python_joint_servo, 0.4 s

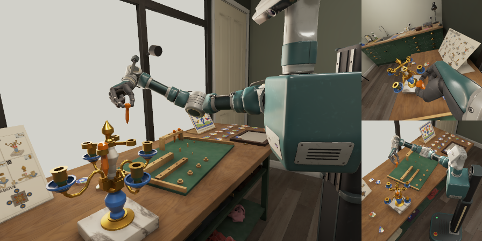R joints 80 36 -43 59 118 -97 3, 582 -129 326, -57 52 -63, 68 73 -1, 10, tips 15 29 124, 16 63 125, 7 45 62, -10 42 56, -22 42 51. Torso joints 634. Base. Camera 248 553 399, 19 -96 -19, -98 -18 -4
arm.servo_j([1.390, 0.624, -0.756, 1.037, 2.052, -1.700, 0.058])
arm.gripper.move(0.010)
arm.move_thumb(0.015, 0.029, 0.124)
arm.move_index(0.016, 0.063, 0.125)
arm.move_middle(0.007, 0.045, 0.062)
arm.move_ring(-0.010, 0.042, 0.056)
arm.move_little(-0.022, 0.042, 0.051)
torso.move(0.634)
base.move(0.000, 0.000, 0.000)

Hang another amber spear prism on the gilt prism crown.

arm.servo_j([1.383, 0.448, -0.775, 1.027, 2.154, -1.655, 0.176])
arm.gripper.move(0.000)
arm.move_thumb(0.017, 0.039, 0.122)
arm.move_index(0.017, 0.054, 0.122)
arm.move_middle(0.007, 0.045, 0.063)
arm.move_ring(-0.010, 0.043, 0.056)
torso.move(0.633)
